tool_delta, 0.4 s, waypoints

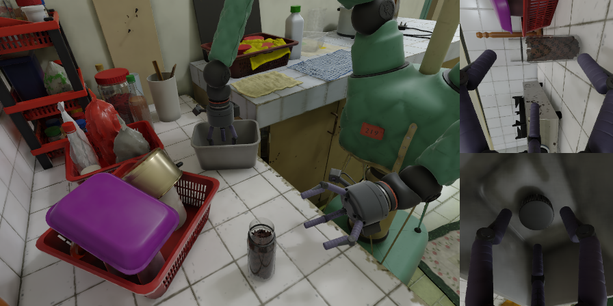R -55 488 719, 0 100 0, -2 0 100, 68. L 133 435 342, -96 18 -22, 4 85 52, 102. Camera 1232, -4 59 81, 100 7 0

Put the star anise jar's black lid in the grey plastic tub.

R501500389500500500500 L500500500
